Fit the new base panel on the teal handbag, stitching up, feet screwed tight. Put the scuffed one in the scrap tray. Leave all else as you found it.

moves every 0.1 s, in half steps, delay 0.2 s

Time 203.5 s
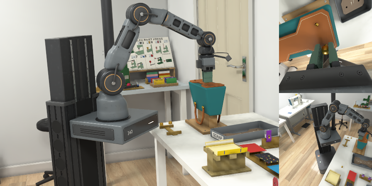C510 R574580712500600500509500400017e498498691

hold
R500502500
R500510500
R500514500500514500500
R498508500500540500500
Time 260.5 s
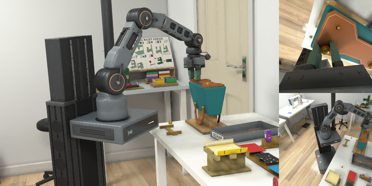C510 R565583752499600500579501439025e499502707

R500500500498384500500
R500500498498382500500
R500500498498380500500
R500500500500380500500
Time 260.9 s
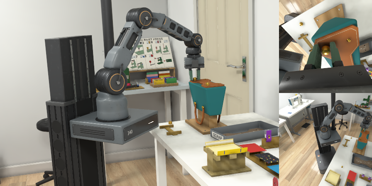C510 R565583752500600500599500510025e499502707

R500500500500382500500
R500500500498382500500
R500500500498382500500
R500500500498380500500
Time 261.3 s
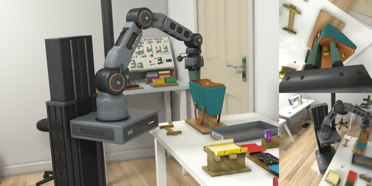C510 R565583752500600500545500589025e499502706

R500500500500380500500
R500498500500382500500
R500498498498382500500
R500500498498380500500
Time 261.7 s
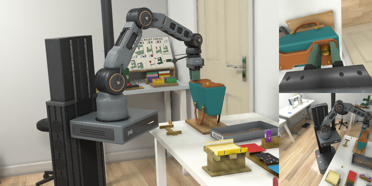C510 R565583752500600500458500591025e499502706

R500500500498380500500
R500500500500380500500
R500500500500382500500
R500500500498382500500
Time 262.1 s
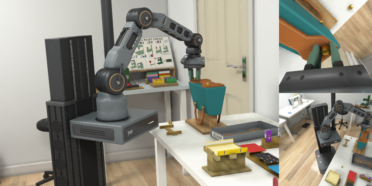C510 R565583752500600500406500535025e499502706

R500500500498380500500
R500500500500382500500
R500500500500382500500
R500500500500380498500
